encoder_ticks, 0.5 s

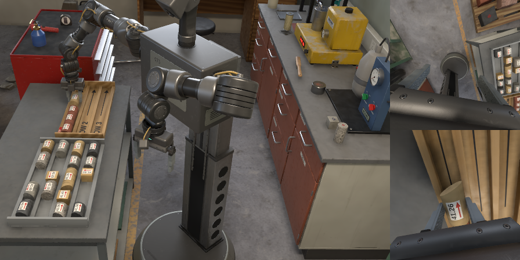R joints 74 96 -128 85 -37 6 31, 177 -718 881, 0 0 -100, -77 64 0, 47. L joints 133 39 -111 135 -71 28 -155, 385 246 1242, 0 0 -100, 34 -94 0, 110. Torso joints 877. Base. Camera 978 1039 2128, -55 -57 -61, -75 66 5
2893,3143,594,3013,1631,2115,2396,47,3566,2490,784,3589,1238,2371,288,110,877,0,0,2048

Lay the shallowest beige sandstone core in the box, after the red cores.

2858,3094,539,2985,1723,2131,2437,29,3566,2488,785,3590,1239,2372,289,110,877,0,0,2048
